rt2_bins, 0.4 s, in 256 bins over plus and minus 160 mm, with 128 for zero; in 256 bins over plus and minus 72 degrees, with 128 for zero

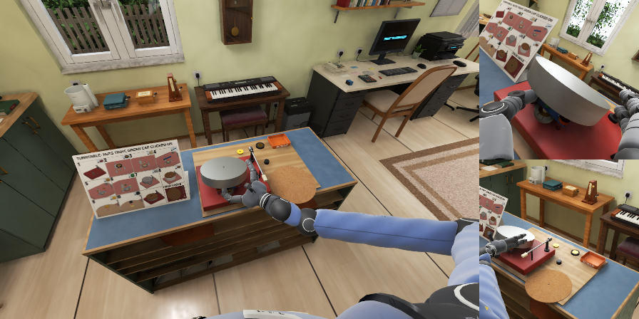R 655 -46 998, 76 58 -30, 65 -70 29, 139, tips 0 -51 176, 15 112 164, -15 110 165. Base. Head -7 46. Camera 135 -17 1681, 69 -8 -72, -12 -99 0

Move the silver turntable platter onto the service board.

0 128 128 128 128 128 128 67 128 143 126 128 128 128 128 128 128 128 128 128 128 128
